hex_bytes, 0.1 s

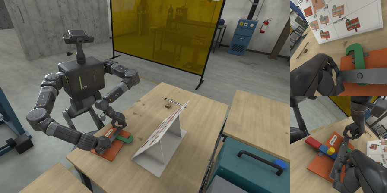R -210 782 574, 0 100 0, 42 0 91, 5, tips 18 32 106, 18 60 108, 6 45 63, -10 43 56, -22 42 50. L -134 781 755, 0 100 0, -100 0 -8, 5, tips 17 -32 106, 18 -60 108, 6 -45 63, -10 -43 56, -22 -42 51. Base. Camera 818, 3 56 83, 100 -6 0

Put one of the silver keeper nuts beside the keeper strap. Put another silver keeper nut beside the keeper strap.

800800806800800800FFF8008008008008008008008008008008008008008008007FF800806800800800FFF800800800800800800800800800800800800800800800800800800
